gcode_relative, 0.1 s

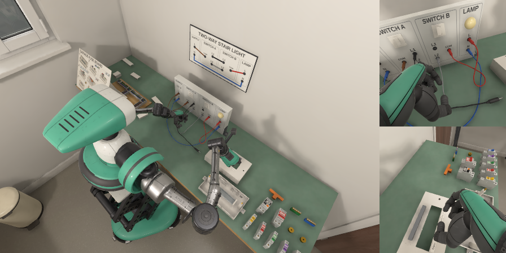R 452 -398 173, 46 24 -85, 1 -96 -26, 14, tips 17 27 106, 17 67 108, 6 44 74, -10 40 66, -22 39 60. L 450 -31 118, 4 -44 -90, -100 -8 -1, 13, tips 17 -27 106, 17 -67 107, 7 -43 74, -10 -40 66, -22 -39 60. Base. Camera -100 -571 1146, 45 39 -80, 68 -73 2

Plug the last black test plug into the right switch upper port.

T1 G91 G1 X0.0 Y-0.2 Z-0.3 A0.0 B0.0 C0.0 S13.4
T2 G91 G1 X-4.3 Y-24.0 Z-12.0 A0.1 B0.0 C-0.6 S13.3
